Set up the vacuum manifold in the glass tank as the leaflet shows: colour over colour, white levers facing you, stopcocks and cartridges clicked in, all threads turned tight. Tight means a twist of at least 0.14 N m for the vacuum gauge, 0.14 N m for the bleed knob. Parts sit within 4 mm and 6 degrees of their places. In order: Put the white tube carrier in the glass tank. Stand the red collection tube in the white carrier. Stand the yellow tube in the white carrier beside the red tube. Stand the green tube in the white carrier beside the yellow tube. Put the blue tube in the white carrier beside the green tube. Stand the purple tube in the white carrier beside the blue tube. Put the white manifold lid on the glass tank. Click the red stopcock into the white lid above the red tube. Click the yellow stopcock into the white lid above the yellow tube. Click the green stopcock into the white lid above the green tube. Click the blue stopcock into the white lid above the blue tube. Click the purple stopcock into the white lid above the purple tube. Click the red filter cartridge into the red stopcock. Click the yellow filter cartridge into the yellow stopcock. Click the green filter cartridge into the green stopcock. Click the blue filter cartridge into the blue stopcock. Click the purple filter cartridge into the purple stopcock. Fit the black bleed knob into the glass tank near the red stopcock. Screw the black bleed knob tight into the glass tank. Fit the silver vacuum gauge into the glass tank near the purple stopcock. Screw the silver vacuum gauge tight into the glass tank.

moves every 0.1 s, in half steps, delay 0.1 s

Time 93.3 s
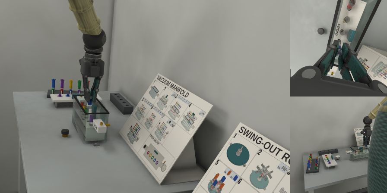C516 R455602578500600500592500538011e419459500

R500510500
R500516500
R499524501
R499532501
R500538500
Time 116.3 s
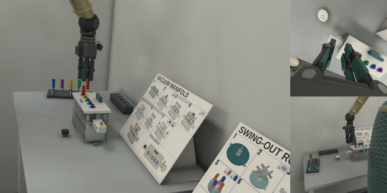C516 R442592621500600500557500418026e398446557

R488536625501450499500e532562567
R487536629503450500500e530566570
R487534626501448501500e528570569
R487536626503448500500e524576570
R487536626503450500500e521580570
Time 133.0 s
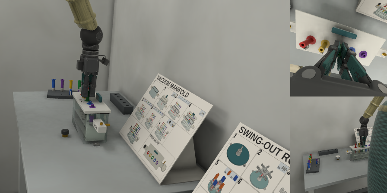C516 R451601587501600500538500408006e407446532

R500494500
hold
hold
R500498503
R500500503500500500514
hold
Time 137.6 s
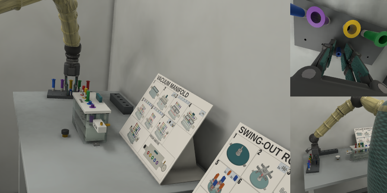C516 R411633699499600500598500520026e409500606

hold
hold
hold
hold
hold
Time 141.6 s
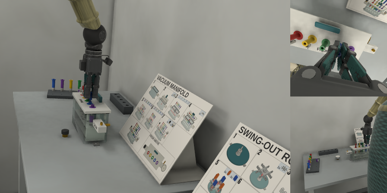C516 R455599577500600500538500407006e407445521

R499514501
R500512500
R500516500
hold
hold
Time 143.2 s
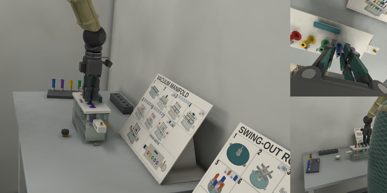C516 R455600577500600500538500407020e408446523

hold
hold
hold
R500482500
R500464503
R495440514
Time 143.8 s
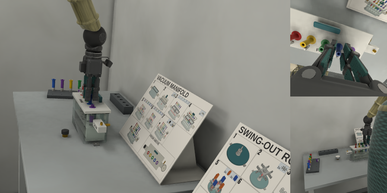C516 R455600577500600500538500407020e407446522

R491426533500500500506
R483444564e475482515
R476478594
R471510614
R470524624
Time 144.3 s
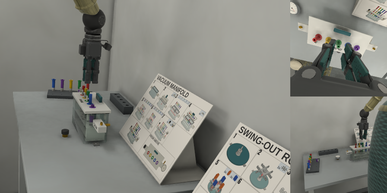C516 R451586590500600500538500407026e401441525

R465532625
R465532625e509530600
R468532625
R470532624503496500500
R467534626503482500500
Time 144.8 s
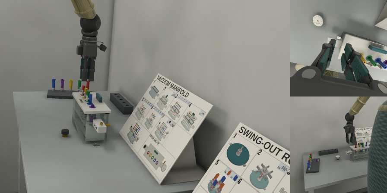C516 R443593624500600499538499407026e401447554

R465532625500464500500
R467532624501442501500e527560565
R470532624503426500500e536568555
R470534624503420500500e535574556
R467534626503420500500e529580562
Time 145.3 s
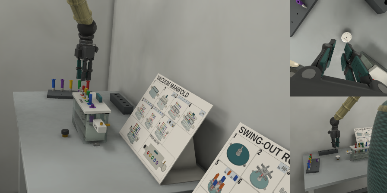C516 R434602658500600499572499430026e406462576

R467536626503420500500
R470542621503422500500
R474562608503430500500
R476578594503438500500
R481572568501454499500
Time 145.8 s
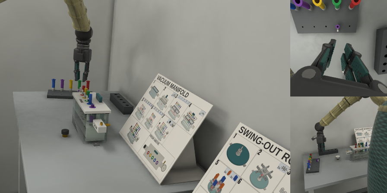C516 R425613691500600499600500495026e411486594

R488554544501470499500e505564535
R495528520503486500500
R499510504
hold
hold
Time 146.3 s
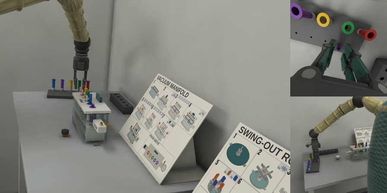C516 R422625702500600500598500520026e412500603

R500516500
R503530500
R501534499
R500528500
R500518500
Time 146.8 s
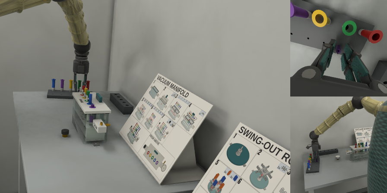C516 R423630702500600500598500520026e412503604

R500512500
hold
hold
R500500500500498500474
hold
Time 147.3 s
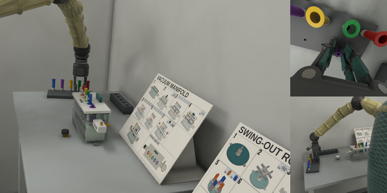C516 R423633702500600500598500519026e412505605

hold
hold
hold
hold
R500482500
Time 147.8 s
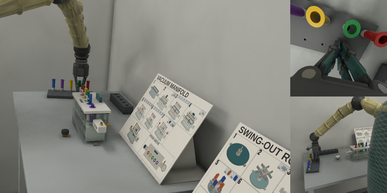C516 R423633702500600500598500520006e413505605

R501458496500502500500
R505424480500506500500
R511400457500512500500e503418448
R518400426500522500500e509406428
R527416401499530501500e510406415
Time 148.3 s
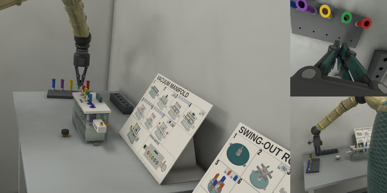C516 R424616695500600501599499514006e412493598

R530438385499534501500e510416409
R533456376497536500500e508424408
R534462369497538500500
R533464371499538501500
R533466371499538501500
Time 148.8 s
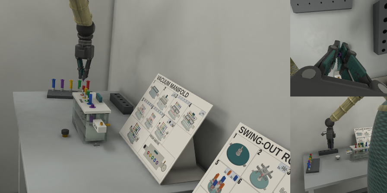C516 R433602663501600501598499481006e414469574

R535464369496540501500e493444407
R536464371497540500500e490448404
R535466372499538501500
R533464371499538501500
R533464371497538500500
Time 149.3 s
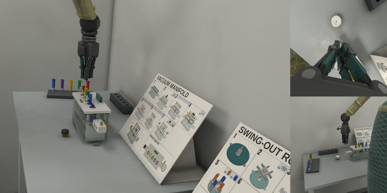C516 R443592628500600501585501447006e412454548

R534464369497540500500e476460407
R533466371497540500500e476466407
R534466369497538500500
R535470372499538501500
R533488376499538501500
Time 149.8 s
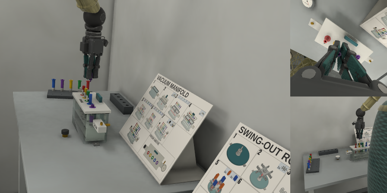C516 R452583593500600501561501421006e404443522

R530514382497536500500e488494446
R525550408497528500500e509510476
R516574437497518500500e528522505
R508570469497510500500e530522521
R504546490e522516521
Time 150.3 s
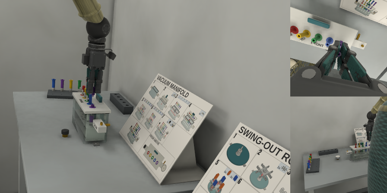C516 R459593569499600500539501408006e405444510

R499520499e510508515
R497506500e503502506
hold
hold
R500502500
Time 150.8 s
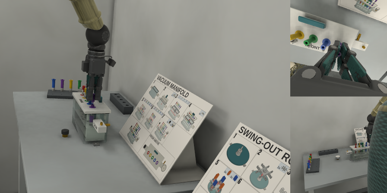C516 R459597568500600500538500408006e407446512

R500504500
R500510500
R500512500
R499514501
R499514501
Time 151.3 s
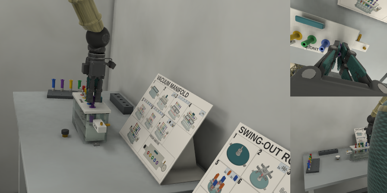C516 R459600568500600500538500408006e409447513

R500514500
R500516500
hold
hold
R500508500
R500498500
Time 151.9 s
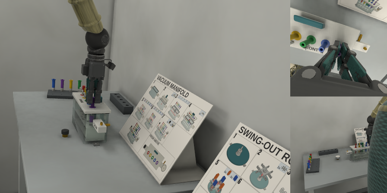C516 R459601568500600500538500408006e409448514

R500496500
hold
hold
R499498501
R499500501500500500514
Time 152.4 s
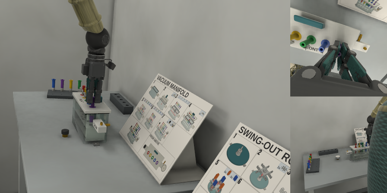C516 R459600568500600500538500408006e409447514

hold
R500500500
hold
hold
hold
R499484501
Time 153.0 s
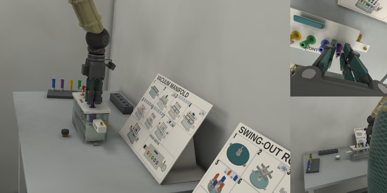C516 R459601568500600500538500408020e409447514

R499464501
R497438509e470476476
R495422523499500499510e463472478
R490438551e473478510
R484468579
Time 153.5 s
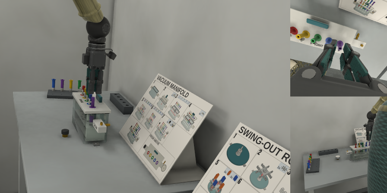C516 R458588570500600500538500408025e403442510

R482500605
R479520622
R477528625501498501500
R477528625501492501500e519528593
R477528625501478501500e523534583
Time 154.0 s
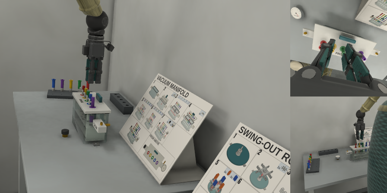C516 R453588598500600499539499408030e403443532

R475528626503464500500e527540576
R475528626501458499500e527544573
R477528625501456499500
R478528626503454500500
R478528626503454500500
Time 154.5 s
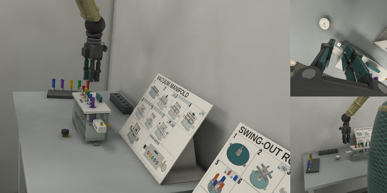C516 R447595632500600499565499424030e409454554

R477530628503456500500
R477530628503456500500e518566576
R478528626501454501500e517570575
R480528625503454500500e510572576
R478530626501456499500e504576579
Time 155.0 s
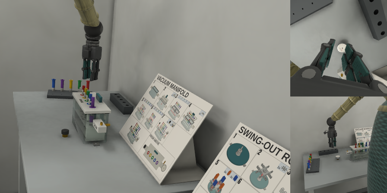C516 R441603666499600499591500458030e414471576

R475530626501456499500
R477528628503454500500
R478528623503456500500
R479526616501458499500
R482526605503462497500
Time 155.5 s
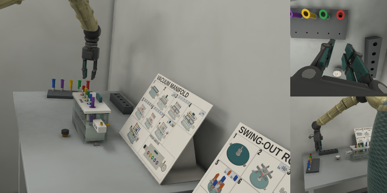C516 R434610701499600499600501498030e413493599

R486524578504472499500e484568551
R492522545503484500500e492548528
R500514520501492499500e496526513
hold
hold
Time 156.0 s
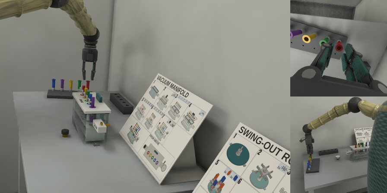C516 R431616718500600499598500520030e408509611

hold
R501512499
R500524500
R499528501
R500522500
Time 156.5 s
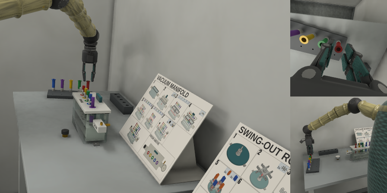C516 R431619718500600500598500520030e408511612

R499514499
R499508499
hold
hold
R500500500500500500470
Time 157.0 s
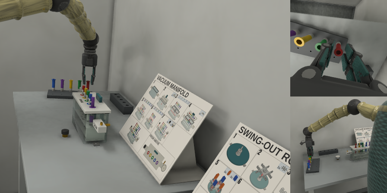C516 R431623718500600500598500520030e408513612

hold
hold
hold
hold
hold
R499484499
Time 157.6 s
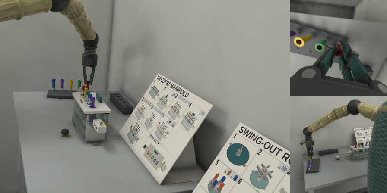C516 R431623718500600500598500520016e408513612

R500464494500502500500
R502434477500508500500
R506416453500516500500
R510418421500528500500e520402430
R511436394500536503500
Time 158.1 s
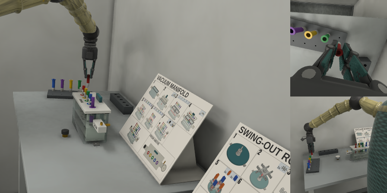C516 R432610714501600500599499514016e409501607

R513450382500540503500
R515458375499544501500
R513460374497544500500
R513458374496544501500e497418411
R515460375497544503500e494426411
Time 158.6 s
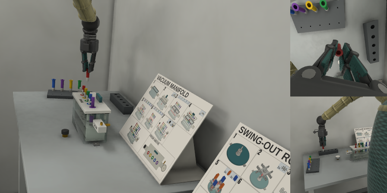C516 R435597683501600501597499476016e411474583

R515462375499544501500e487428413
R513460374497542500500e482430413
R512458372497542500500
R512460375499544501500
R515462375499544501500
